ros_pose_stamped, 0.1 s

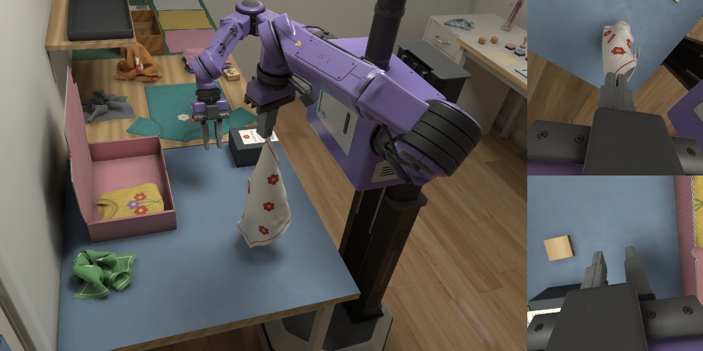R 407 -153 157, 1 40 -92, 100 -2 0, 25. L 351 94 364, 4 -9 -100, -93 -37 0, 1. Base. Camera 631 825 896, -28 -71 -64, -95 31 7
right_pose: {position: {x: 0.4066, y: -0.1533, z: 0.1572}, orientation: {x: -0.700, y: -0.685, z: -0.144, w: 0.142}}
right_gripper: {position: 0.0253}
left_pose: {position: {x: 0.3510, y: 0.0941, z: 0.3641}, orientation: {x: 0.827, y: -0.560, z: 0.039, w: 0.027}}
left_gripper: {position: 0.0014}
base: {forward: 0.0000, left: 0.0000, turn_left: 0.000}

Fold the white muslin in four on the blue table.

right_pose: {position: {x: 0.4148, y: -0.1667, z: 0.1613}, orientation: {x: -0.703, y: -0.689, z: -0.126, w: 0.124}}
left_pose: {position: {x: 0.3257, y: 0.0739, z: 0.3620}, orientation: {x: 0.848, y: -0.527, z: 0.040, w: 0.025}}
left_gripper: {position: 0.0043}
